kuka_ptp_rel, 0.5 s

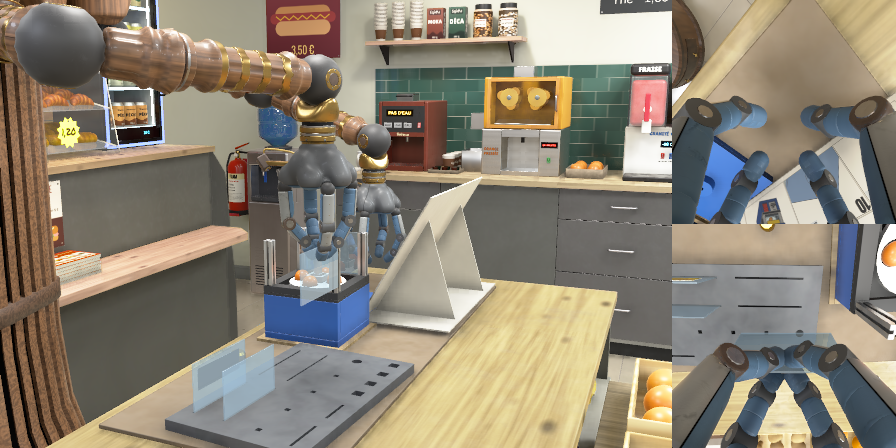R joints 50 83 -97 102 81 -86 28, 683 -253 226, 0 -1 -100, 91 42 -1, 3, tips 0 -10 178, 11 0 178, 0 12 178, -12 1 179. L joints 51 77 -106 86 78 -73 -66, 720 330 88, 0 0 -100, 27 96 0, 54, tips 0 36 179, 37 0 179, 0 -37 179, -36 0 179. Torso joints 514. Base. Camera 890 -1460 493, -14 97 -18, 99 14 -1

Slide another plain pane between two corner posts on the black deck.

R: PTP_REL {A1 -12.74, A2 5.05, A3 4.91, A4 -5.92, A5 5.68, A6 -4.83, A7 3.49}
R: GRIP(0.0)
R: SET_ring({ring_x -0.6, ring_y -1.4, ring_z 1.3})
L: PTP_REL {A1 0.17, A2 0.24, A3 0.11, A4 0.47, A5 0.08, A6 -0.18, A7 0.22}
L: GRIP(53.8)
SET_torso({t1 -2.8})
